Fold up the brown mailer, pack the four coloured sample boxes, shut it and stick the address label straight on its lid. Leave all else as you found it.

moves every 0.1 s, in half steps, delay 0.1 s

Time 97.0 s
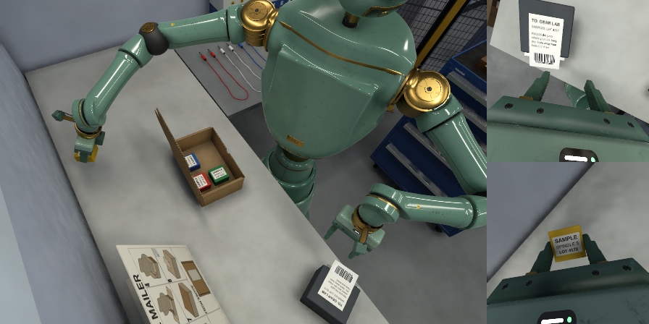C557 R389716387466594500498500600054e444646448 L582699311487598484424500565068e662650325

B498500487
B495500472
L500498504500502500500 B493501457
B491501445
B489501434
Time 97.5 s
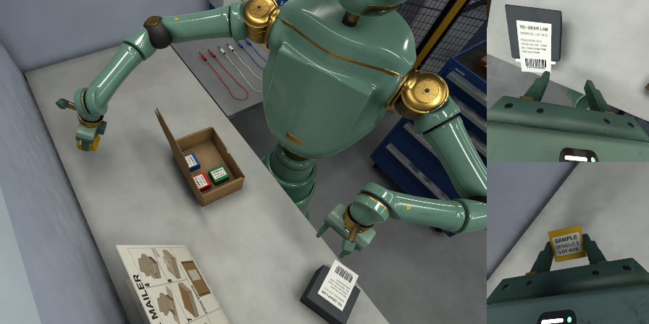C557 R388716402466594502506500600054e447646459 L574699313486598485429500570068e655650321

L502500500 B488501428
B488502424
B488502425
B489501428
B490501435
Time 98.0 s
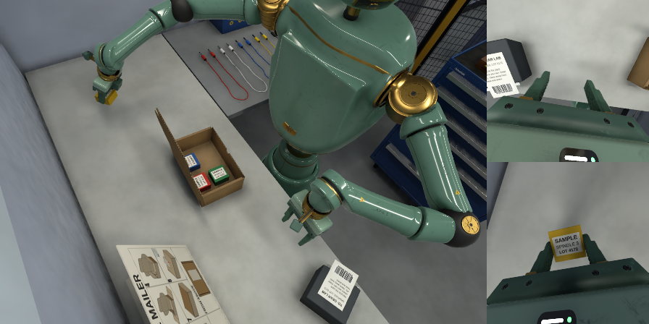C557 R390716456467594511531500595054e462646496 L548699322482598489450500586068e628650309

B491501444
B493500457
B495500471
B498500487
hold
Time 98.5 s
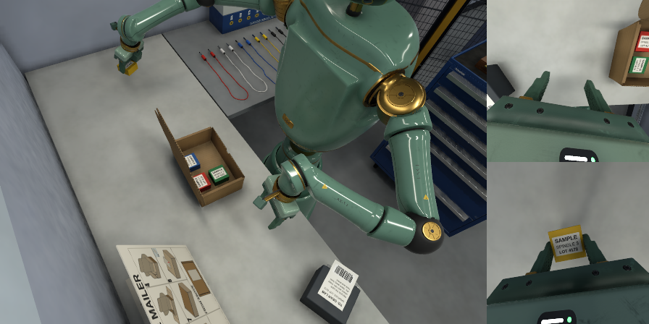C557 R401716493470594516547500588054e479646520 L531699333481598493466500594068e608650306

hold
hold
hold
R530484466500490500500
R558470428500480500500
